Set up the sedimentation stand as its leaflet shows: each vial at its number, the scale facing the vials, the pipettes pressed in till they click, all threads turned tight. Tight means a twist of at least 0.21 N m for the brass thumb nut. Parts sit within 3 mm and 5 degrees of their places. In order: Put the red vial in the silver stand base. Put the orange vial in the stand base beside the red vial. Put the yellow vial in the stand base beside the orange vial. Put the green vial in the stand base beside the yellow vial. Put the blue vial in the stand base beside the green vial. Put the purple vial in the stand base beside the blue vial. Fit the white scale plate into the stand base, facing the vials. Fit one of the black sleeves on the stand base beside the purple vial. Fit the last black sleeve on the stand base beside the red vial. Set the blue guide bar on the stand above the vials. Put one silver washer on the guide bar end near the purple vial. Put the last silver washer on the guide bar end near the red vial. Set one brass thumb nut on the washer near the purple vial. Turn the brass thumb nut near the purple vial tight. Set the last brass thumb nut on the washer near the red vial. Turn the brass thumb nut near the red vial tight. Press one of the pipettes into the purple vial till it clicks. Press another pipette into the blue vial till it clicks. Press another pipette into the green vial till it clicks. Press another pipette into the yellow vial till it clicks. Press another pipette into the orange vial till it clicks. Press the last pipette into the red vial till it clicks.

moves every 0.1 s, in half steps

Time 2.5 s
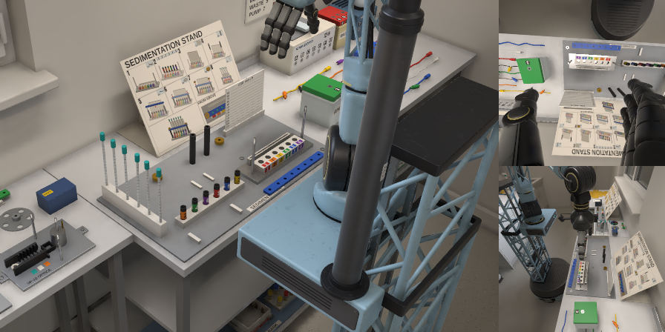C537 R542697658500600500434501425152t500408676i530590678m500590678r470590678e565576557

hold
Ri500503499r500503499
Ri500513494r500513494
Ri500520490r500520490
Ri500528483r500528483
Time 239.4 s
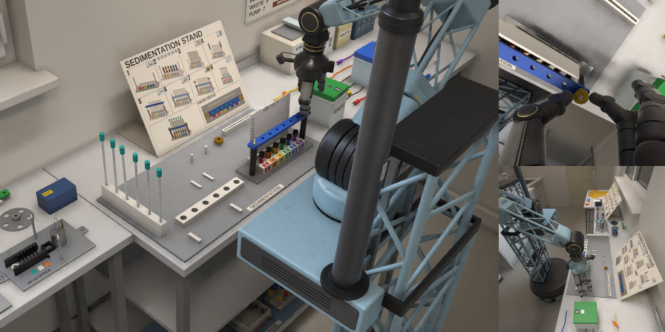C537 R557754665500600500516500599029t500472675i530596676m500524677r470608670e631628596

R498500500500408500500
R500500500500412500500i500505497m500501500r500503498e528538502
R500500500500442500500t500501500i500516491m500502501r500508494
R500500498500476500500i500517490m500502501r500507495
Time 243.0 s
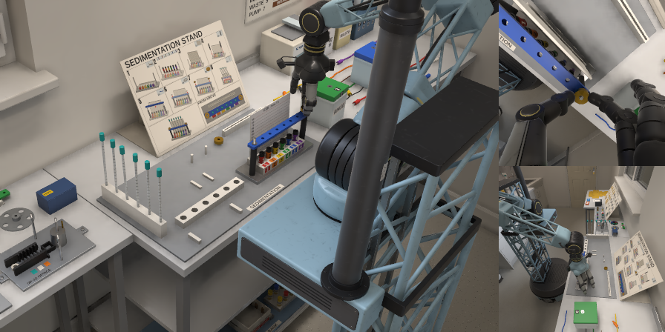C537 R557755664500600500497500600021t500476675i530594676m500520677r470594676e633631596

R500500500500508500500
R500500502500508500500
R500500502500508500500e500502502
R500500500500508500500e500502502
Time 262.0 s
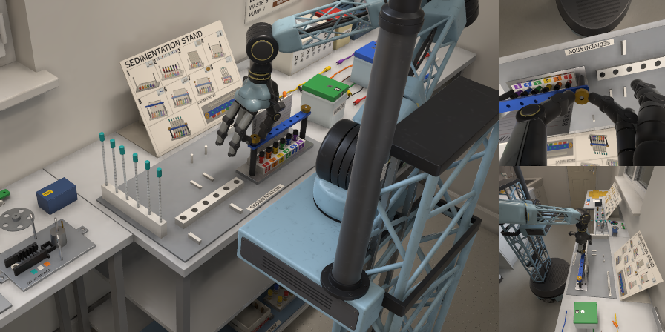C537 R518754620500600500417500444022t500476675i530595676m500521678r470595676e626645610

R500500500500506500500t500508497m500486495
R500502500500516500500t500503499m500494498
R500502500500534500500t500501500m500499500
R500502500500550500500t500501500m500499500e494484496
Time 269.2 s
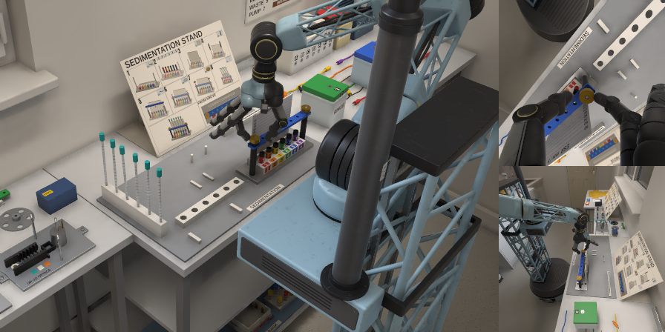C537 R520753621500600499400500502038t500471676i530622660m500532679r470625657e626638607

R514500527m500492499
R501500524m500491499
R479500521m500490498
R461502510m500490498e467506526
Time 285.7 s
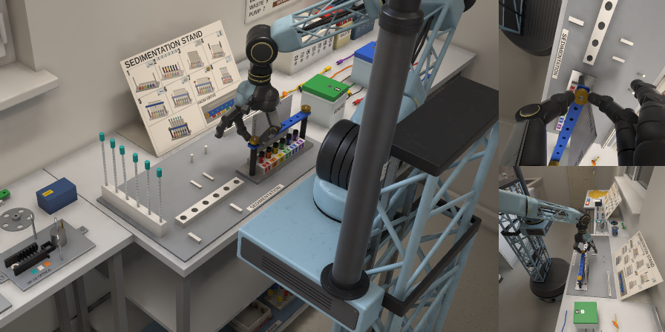C537 R517755620500600500411500545021t500476675i530594676m500520677r470595676e621635608

R498496500500542500500e490482495
R498496500500542498500
R500498500500540500500e492484494
R500498500500542500500e492486494
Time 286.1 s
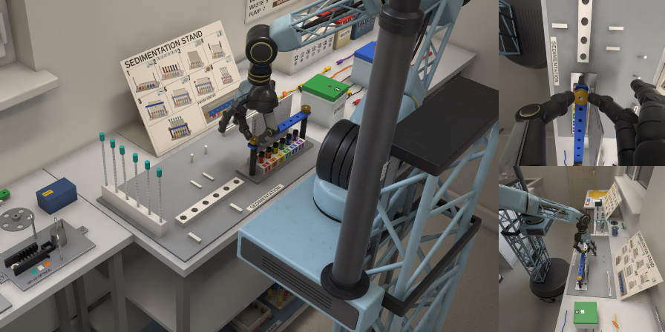C537 R517755620500600500428500569021t500475675i530594676m500520677r470595676e618631607

R500496500500534500500
hold
hold
hold
R498496500500498500500t500510497m500485495
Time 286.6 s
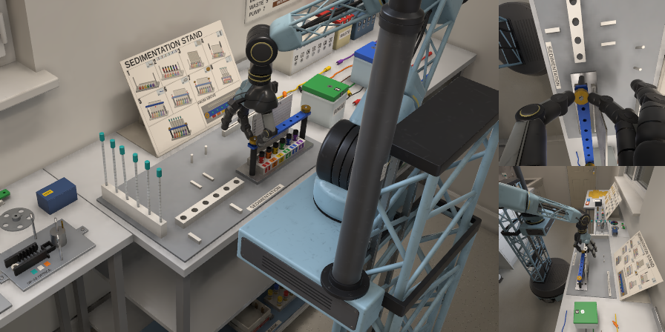C537 R517755620500600500436500577021t500475675i530594676m500520677r470595676e618630606

R498494500500496500500t500500501m500499500
R498494500500494500500t500499500m500501500
R500496500500488500500
R500498500500474500500t500500499m500501499e508512504
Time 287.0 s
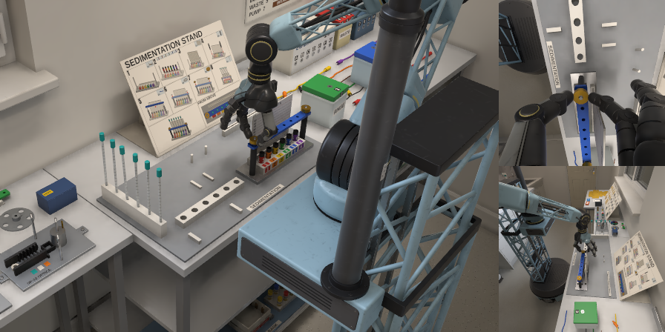C537 R517754620500600500433500574025t500473676i530594676m500522678r470595676e618630606

R500500500500458500500t500500499
R500500500500436500500t500498499m500502500e515528509
R500500498500420500500m500502500
R500500498500412500500e519536511
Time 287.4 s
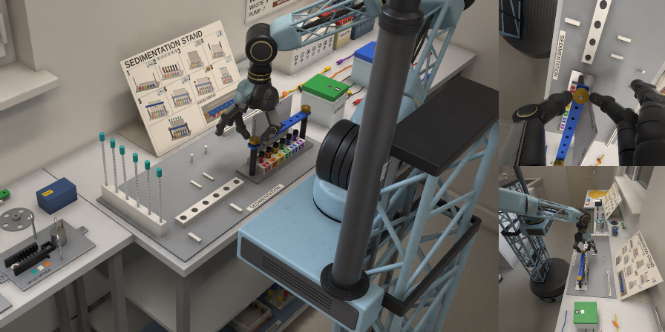C537 R517754620500600500409500541029t500471675i530594676m500524677r470595676e620634608

R500500498500410500500
R500500498500422500500i500513493m500502500r500514493e517532509
R500500500500454500500t500500501i500520489r500517491
Ri500518490m500502501r500517490
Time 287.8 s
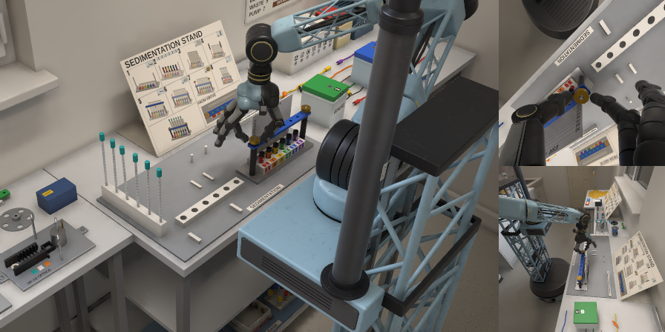C537 R517754620500600500400500491031t500471675i530605671m500525677r470606671e623641609

Ri500514490r500516489
Ri500512491r500513490
Rt500501500i500510492m500499500r500510492
R502502500t500505500m500495500
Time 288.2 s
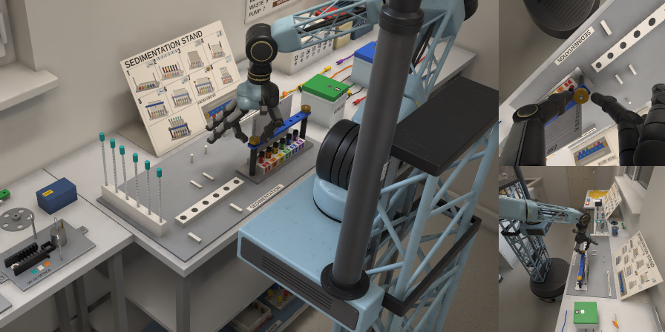C537 R517754620500600500400500490032t500471676i530622659m500527678r470621660e623640609

Rm500495500
R502502498500502500500t500505500m500495500
Rt500502499m500497499
R500502500500502500500t500509497i500496503m500486495r500498502
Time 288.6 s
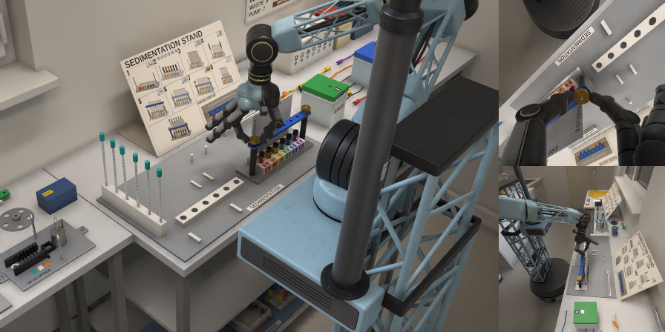C537 R518755620500600500400500491025t500474676i530624657m500523679r470625657e623640609

R500502500500504500500t500516494i500493506m500475490r500494505
R500500500500514500500t500520492i500492506m500470486r500490508
R500500500500530500500i500492506m500471487
R500500500500540500500i500492506m500470487r500492506e496488496
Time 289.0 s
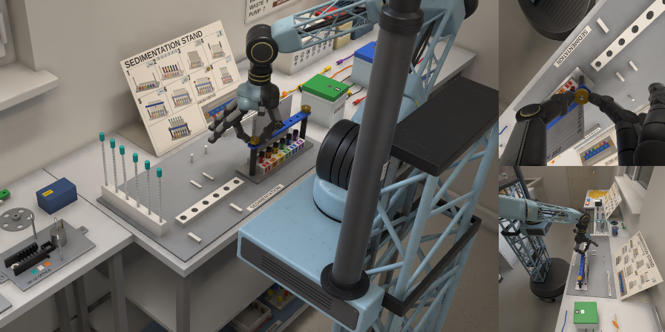C537 R518755620500600500400500501021t500476675i530616664m500521677r470616664e623639609

R500498500500542500500i500492505r500492505
R500498500500542500500i500492505r500492505e494488496
R500500500500542500500i500492505r500492505
R500500500500542500500i500492505r500492505e492486496
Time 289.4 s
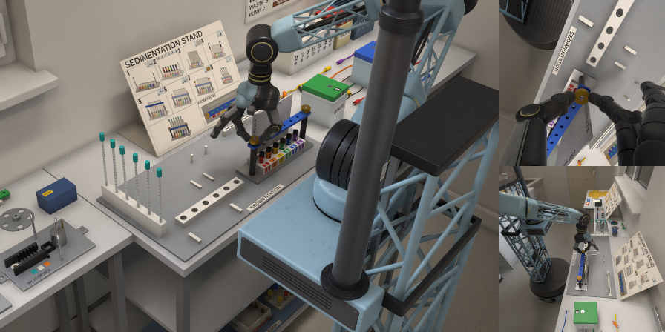C537 R518755620500600500405500531021t500476675i530606670m500521677r470607670e621636608

R500498500500542500500i500492505r500492505
R500500500500542500500i500492504r500493503e492484494
R500500500500542500500
R500498500500542498500e490486497
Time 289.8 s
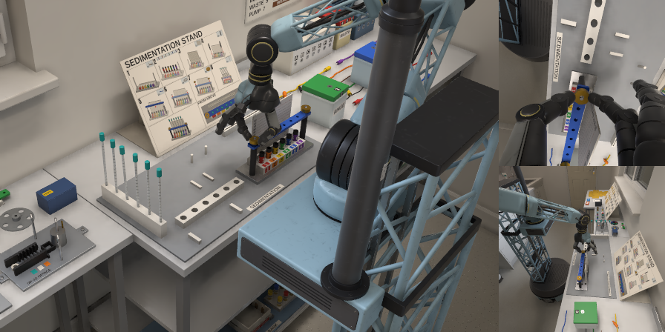C537 R518755620500600500418500557021t500476675i530597675m500521677r470597675e620633607

R500498500500542498500i500497501m500471487r500497501
R500500500500538500500
R500500500500530500500
R500500500500518500500e498498500
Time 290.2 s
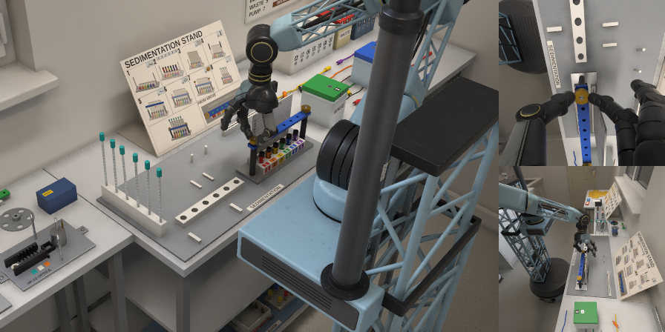C537 R518755620500600500435500576021t500476675i530594676m500521677r470595676e618630606

hold
hold
hold
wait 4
R500500502500500500500t500512496m500482493
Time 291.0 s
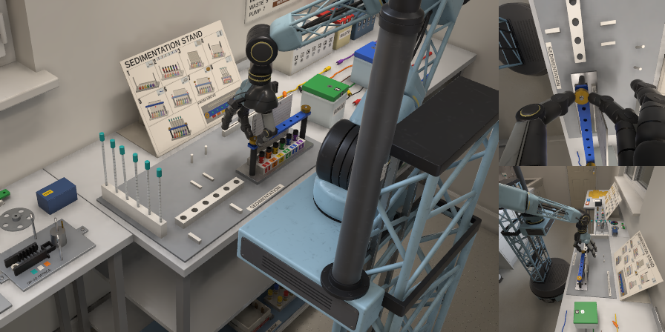C537 R518755620500600500437500578021t500476675i530594676m500521677r470595676e618630606

R500498502500498500500t500502499m500497499
R500498500500496500500t500499500m500501500
R500498500500490500500
R500500500500476500500t500499500
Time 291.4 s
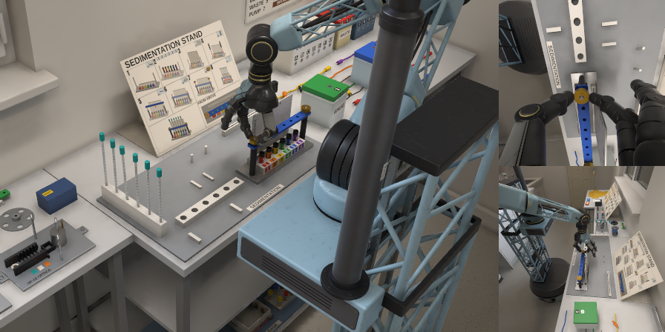C537 R518755620500600500434500575025t500474676i530594676m500523678r470595676e618630606

R500500500500458500500m500501500e510516505
R500500500500436500500t500497500m500502500
R500500498500420500500m500503500e519534511
R500500498500412502500
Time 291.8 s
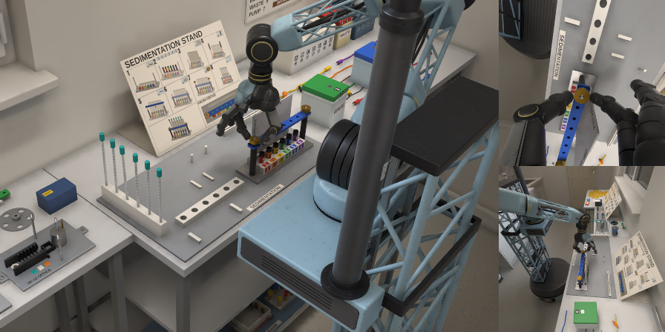C537 R518755620500600500409500542029t500472676i530594676m500525678r470595676e621635608

R500500498500410502500t500500499m500500499e519536509
R500500500500420500500t500501500i500513494m500501500r500512494
R500500500500452500500t500500501i500517491r500517491e506518506
R500500500t500499501i500517490r500517490
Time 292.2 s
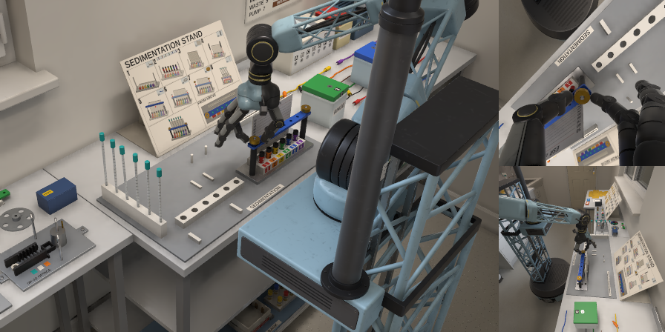C537 R518755620500600499400500491031t500472676i530605672m500526678r470605671e624640609

R500500498502498500500t500499500i500516489r500515489
Ri500514490r500513491
Ri500510492m500501500
Rt500501500i500505495m500500501r500506495
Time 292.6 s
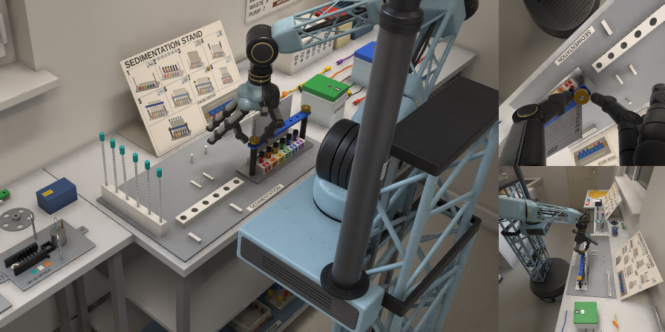C537 R518755620500600500401500490032t500471676i530622659m500526678r470623659e624640609

Rt500504500m500496500
R498500502500502500500t500505500m500495500
Rt500505500m500494500
Rt500501500m500495500
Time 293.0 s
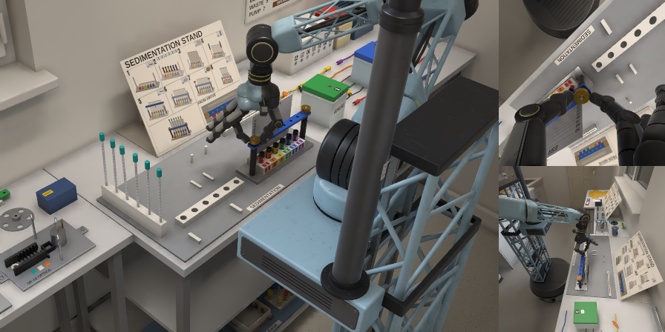C537 R517755620500600500400500491025t500474676i530624657m500523679r470621660e623640609

R500500500500502500500t500505498i500499501m500493497r500503497
Rt500512496i500497503m500482493r500499500
R500500500500506500500t500519492i500494505m500472487r500496503
R500500500500512500500t500519493i500492506m500471487r500494505
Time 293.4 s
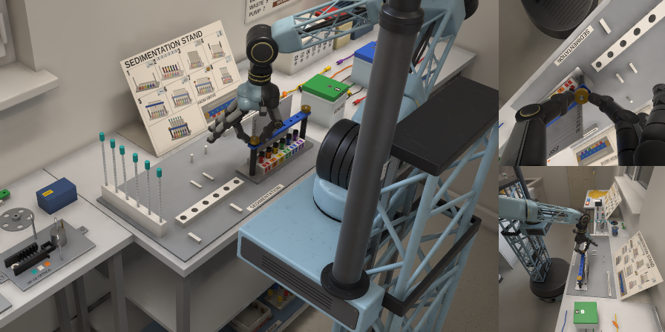C537 R517755620500600500400500494022t500476675i530620660m500521678r470615665e623640609

R500500500500516500500t500520493i500492506m500471487r500495504e498500500
R500498500500516500500i500492506r500496503
R500498500500516500500i500492505
R498500500500516500500i500492505r500497502
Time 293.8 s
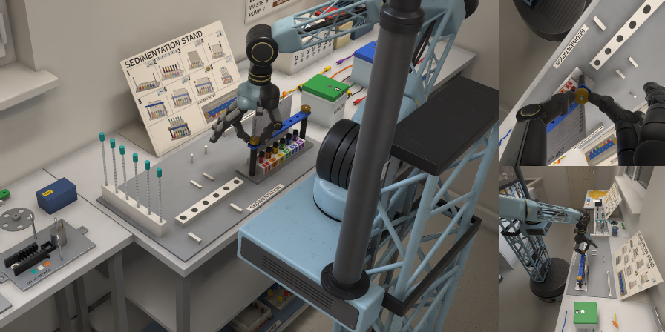C537 R517755620500600500400500505021t500476675i530610667m500521678r470610669e623639609

R498500500500516500500i500492505
R500500500500518500500i500493504
R500500498500514500500t500519492i500493504r500499501
R498500498500510500500i500493504
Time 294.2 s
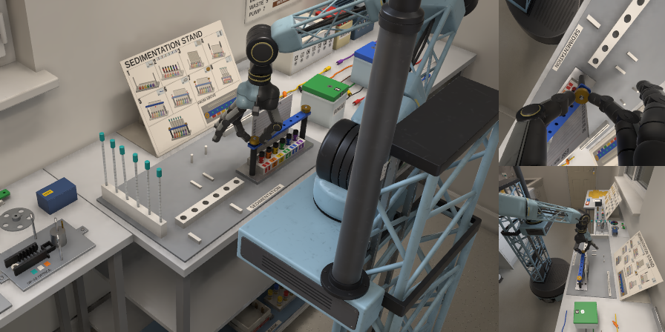C537 R518755620500600500401500515021t500476675i530601672m500521678r470609670e622638609

R498500500500508500500e500504502
R498498500500508500500i500494503
R500500500500508500500
R500500500500506500500
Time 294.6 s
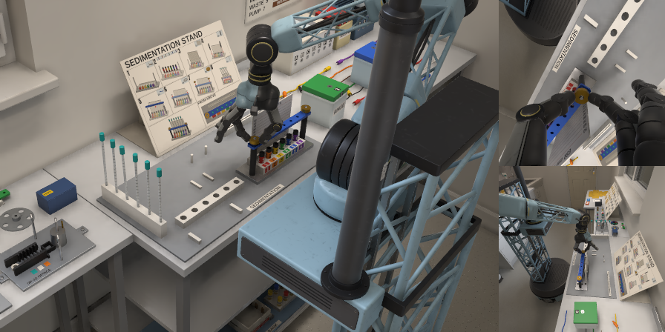C537 R518755620500600500402500519021t500476675i530595676m500521678r470606672e622638609

R500500500500506500500
R498500500500508500500
R498500498500508500500
R498500500500508500500
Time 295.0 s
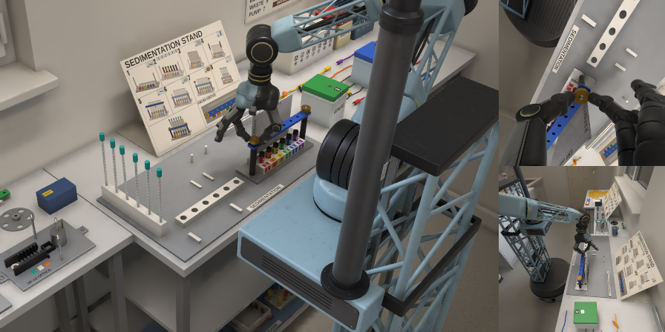C537 R517755620500600500403500522021t500476675i530595676m500521678r470606672e622637608

hold
R498500500500506500500
R500500500500510500500
R498500500500516500500
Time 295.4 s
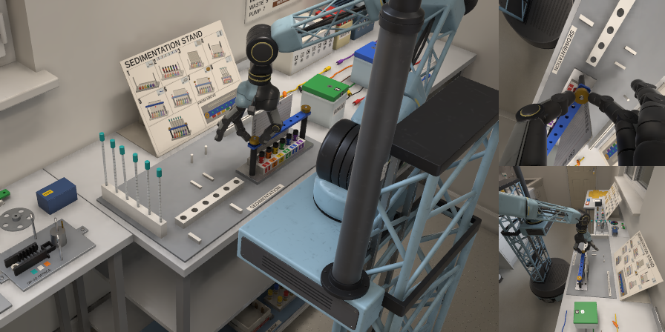C537 R518755620500600500404500527021t500476675i530595676m500521678r470606672e622637608

R498500500500518500500
R498500500500518500500e498498500
R500500500500518500500
R500500500500518500500
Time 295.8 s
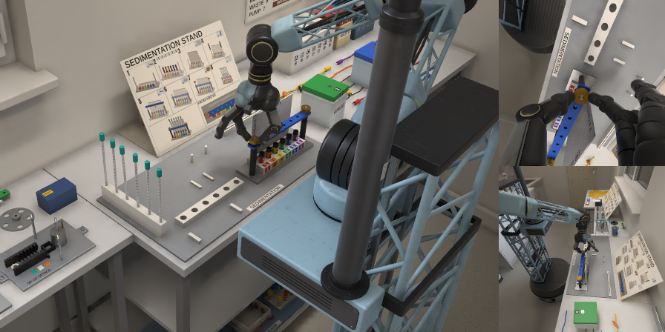C537 R518755621500600500408500538021t500476675i530595676m500521678r470606672e621636608

R498500500500518500500
R498500500500518500500
R498500500500516500500
R500500500500512500500
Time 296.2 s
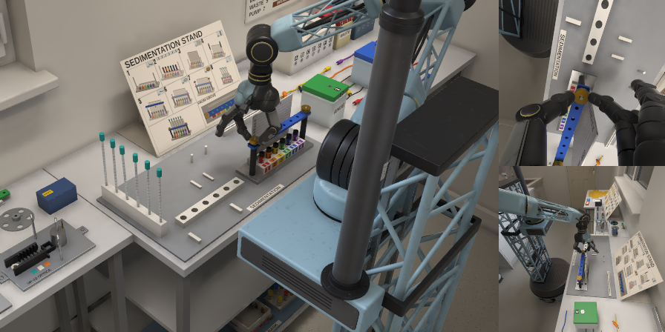C537 R517755620500600500412500547021t500476675i530595676m500521678r470606672e620634608

R500500500500508500500e500500500
R500500500500508500500e500502500
R498500500500508500500e498500500
R498500500500508500500e496498500
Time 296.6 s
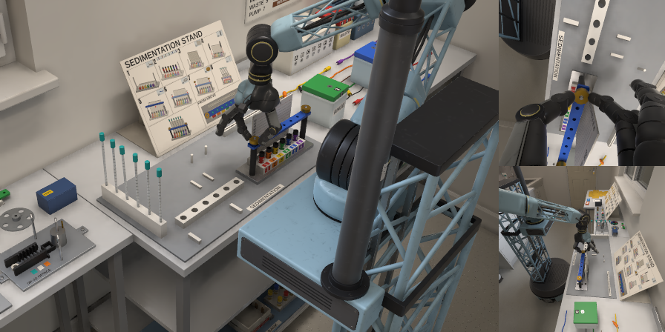C537 R517755620500600500414500550022t500476675i530595676m500521678r470606672e620634607

R498500500500508500500e496498500
R500500500500508500500e498494498
R500500500500508500500e498494498
R498500500500508500500e498498500
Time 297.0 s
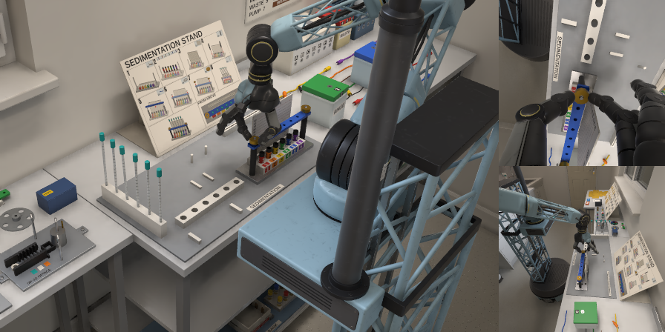C537 R518755620500600500416500554022t500476675i530595676m500521678r470606672e620634607

R498500500500508500500e498500500
R498500500500508500500e498498500
R500500500500508500500e498496500
R500500500500510500500e498496500
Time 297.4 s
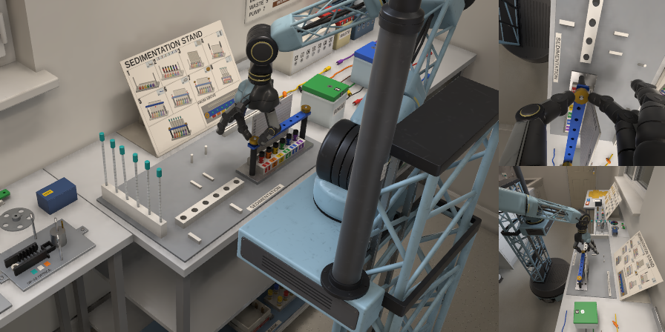C537 R518755620500600500418500557022t500476675i530595676m500521678r470606672e620633607

Re498498500
R498500500500508500500
R498500500500508500500
R500500500500510500500
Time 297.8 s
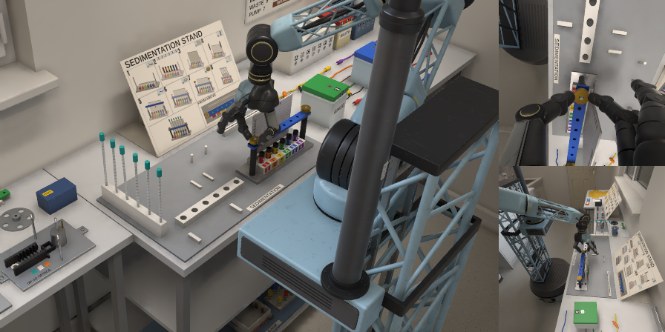C537 R517755620500600500420500560022t500475675i530595676m500521678r470606672e620633607

hold
R500500500500508500500
R500500500500500500500
hold
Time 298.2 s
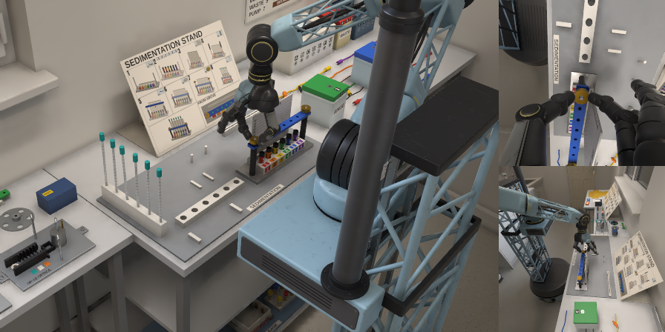C537 R518755620500600500420500560022t500476675i530595676m500521678r470606672e620632607

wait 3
Rt500519493m500472488
Rt500509497m500486495
R500500500500500500500t500499500m500499500r500501500
Rm500501500
R500500500500500500500
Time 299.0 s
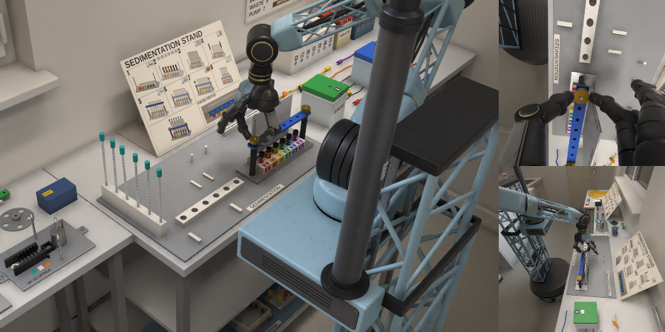C537 R518755620500600499420500560026t500474676i530595676m500523678r470606671e620633607

R500498500500500500500r500500501
R500496500500498500500r500498502
R500486500r500499501
R498474498
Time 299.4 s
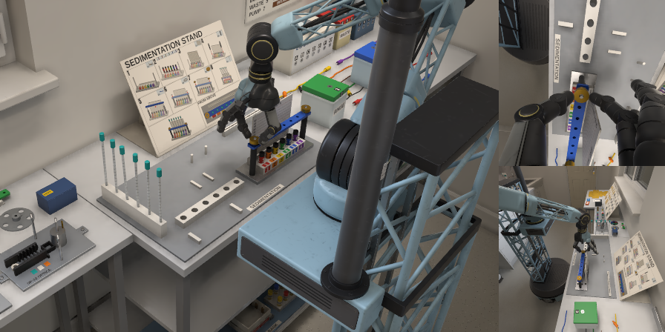C537 R518753621500600499419500559026t500474676i530595676m500523678r470605672e620632606

R496468496500498500500m500498499e503486488
R491468490500496500500i500512494m500501500r500509494e502488492
R476468473500488500500i500517491r500511492e488486499
R457464454500480500500i500517490r500515488e470482506
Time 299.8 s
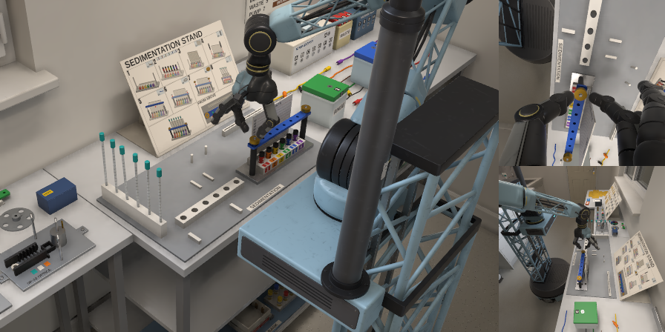C537 R514746617500600500416500554025t500474676i530607670m500523678r470613667e620629605

R440464435500472500500t500500501i500516489r500511491e455482513
R432462428500468500500i500513490r500509492e445484517
R427462424500466500500i500510492r500506495e437486522
R427464422500466500500i500506495e431488522
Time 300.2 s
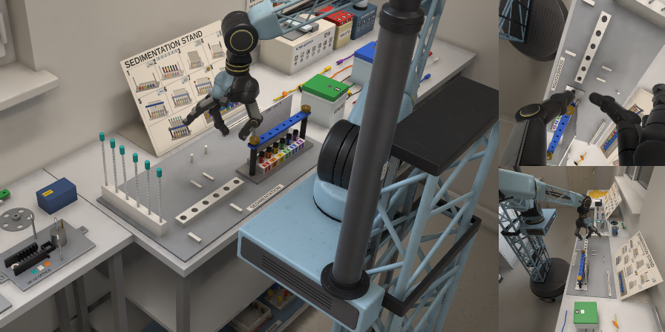C537 R501738602500600500406500534026t500474676i530622659m500523678r470624658e609625608

R427466422498466500500t500500499e425490522
R427468420498466500500e423492523
R425470420498466500500e417494523
R425470420498466500500e413496523
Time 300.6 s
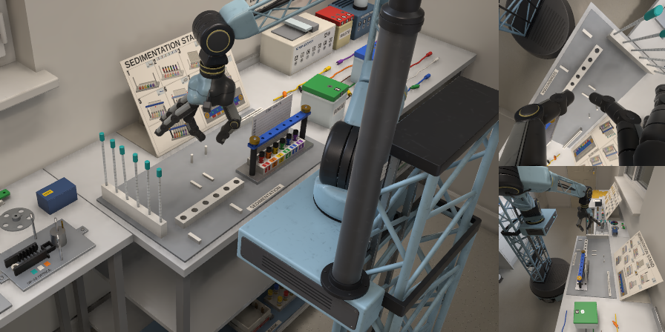C537 R486732586500600500401500510026t500474675i530624657m500523678r470625657e593622612

R425474422498466500500e409498521
R425476420500466500500e403498518
R425480420500466500500e399500514
R427482422500466502500e398502508
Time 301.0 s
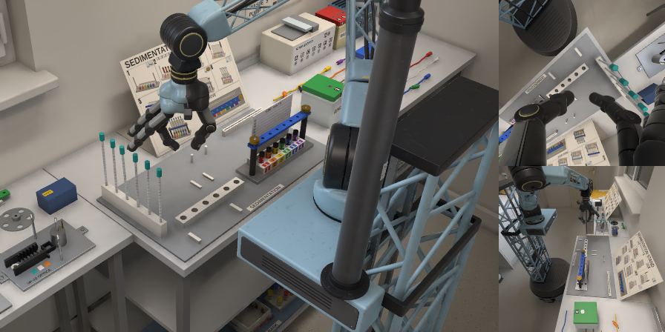C537 R471727569501600501401501486026t500474675i530624657m500523678r470625657e573622615

R434488430498468502500e408506507
R444494439498474500500e418508505
R457502454498480500500e434510504
R470508468500486500500e452510503
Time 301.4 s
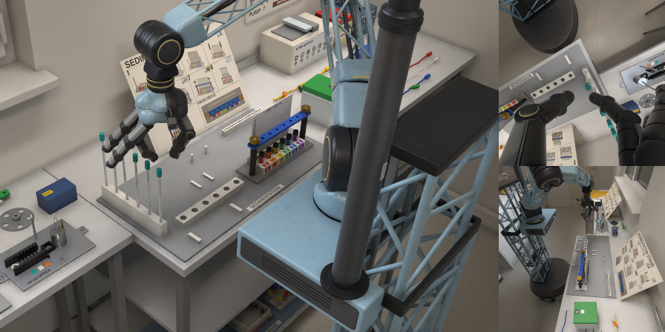C537 R460727558501600500405501469026t500474675i530624657m500523678r470625657e555623616

R483516483500492502500
R494522494
R500520500
R502510500
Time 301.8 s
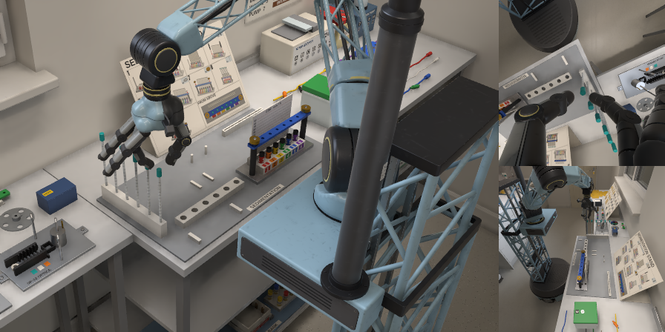C537 R459730557500600500406500467026t500474675i530624657m500523678r470625657e551624616

hold
R500500500
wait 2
R498508500t500501500m500499500
R496518500t500504500m500496500
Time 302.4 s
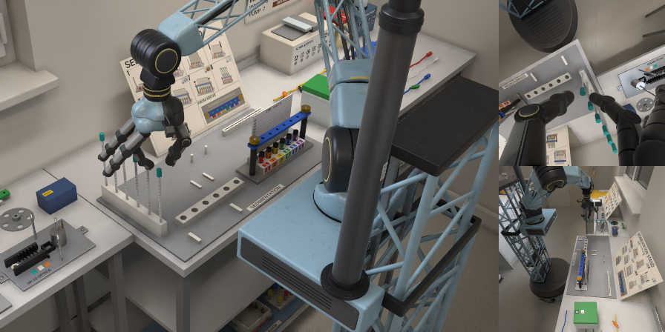C537 R459731557500600500406500467026t500474675i530624657m500523678r470625657e550624616

R496528500
R496530500t500504500m500496500e484516509
R498524500t500504500m500496500
R500516500t500504500m500496500
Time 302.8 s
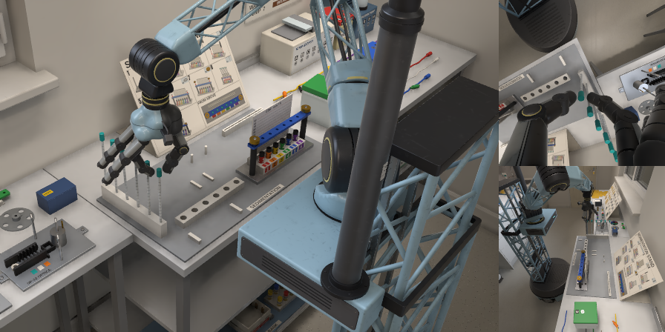C537 R458737557500600500406500467017t500479675i530624657m500519678r470625657e547627618

Rt500504500m500496500
R500502498t500504500m500496500
Rt500504500m500496500
Rt500501500m500498499
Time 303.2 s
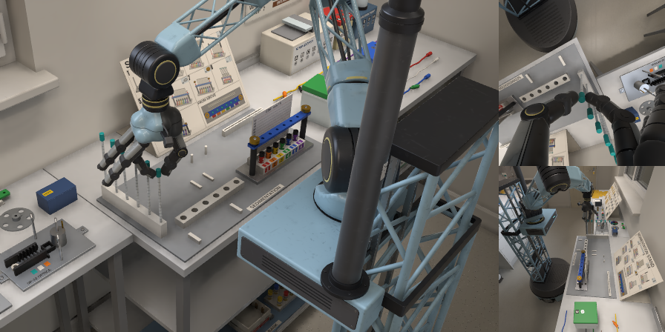C537 R458737557500600500406500467009t500482676i530624657m500515678r470625657e547627618

Rt500504498i500496503m500491496r500496504
Rt500508496i500493506m500485493r500493506
Rt500510496i500492506m500483493r500493506
Ri500492506r500492506
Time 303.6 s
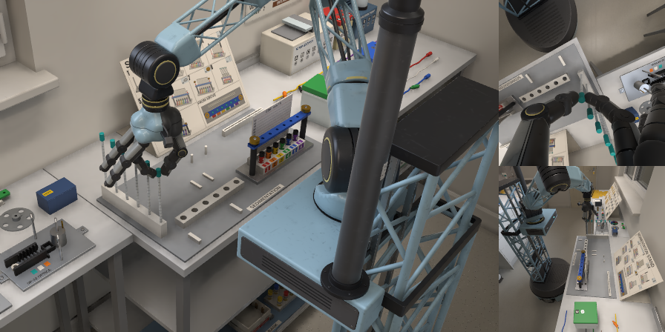C537 R458738557500600500406500467007t500483675i530618662m500514677r470619662e547627618

Ri500492506r500492506
Ri500492505r500492506
Ri500492505r500492505
R502492500i500492505r500492505
